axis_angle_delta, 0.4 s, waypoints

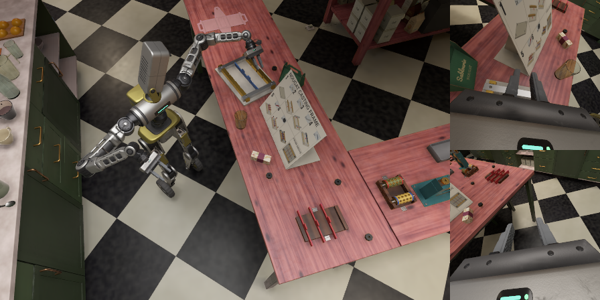R 434 -267 1216, 83 17 -53, 21 -98 0, 46. L 309 644 1200, 75 -22 -62, -27 -96 0, 22. Base. Camera 1108 -478 2547, -36 34 -87, 73 68 -3

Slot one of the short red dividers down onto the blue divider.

right position: 0.0 0.0 0.0
left position: 11.2 -6.6 8.5; rotation: -0.08 -0.99 0.11 0.2
base: 0.0 0.0 -0.1
